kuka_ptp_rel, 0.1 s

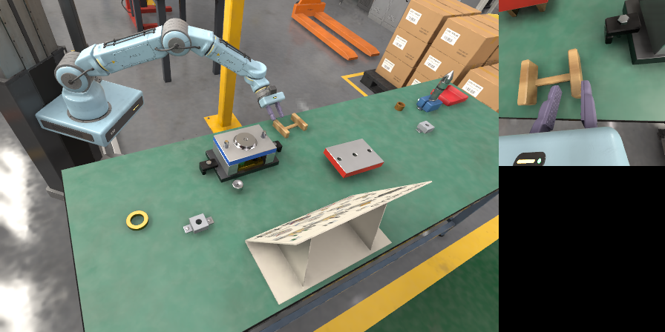R joints -19 61 6 60 -92 64 -92, 805 148 49, 64 -54 -55, -65 -76 0, 32. Torso joints 428. Camera 855 -786 765, -8 66 -74, 96 26 13

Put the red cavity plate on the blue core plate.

PTP_REL {A1 0.13, A2 0.35, A3 -0.03, A4 -0.27, A5 -0.02, A6 -0.20, A7 0.07}
